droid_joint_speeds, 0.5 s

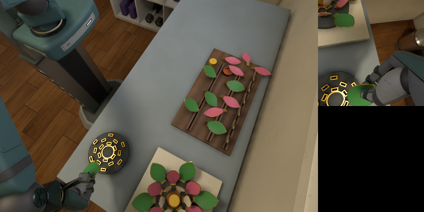R joints 44 53 69 58 12, 493 -390 170, -34 50 -79, 44 -66 -61, 0, tips 15 38 124, 22 52 125, 4 55 125. Torso joints 686. Base. Camera 701 -266 710, -21 32 -92, 89 46 -4

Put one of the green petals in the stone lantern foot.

[0.10, 0.25, -0.22, -0.04, 0.55, 1.00, 0.000, 0.000, 0.000, 0.000, 0.000, 0.000, 0.000, 0.000, 0.000, 0.000, 0.000, 0.000, 0.000]
